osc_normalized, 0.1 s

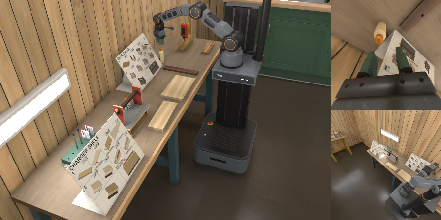R -34 -580 193, 0 -1 -100, 64 77 -1, 44. Base. Camera 2053 394 1305, -72 -33 -61, -39 92 -5

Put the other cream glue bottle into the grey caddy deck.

[-0.028, -0.018, -0.009, 0.004, -0.006, 0.103, 0.06, 0.000, 0.000, 0.000]
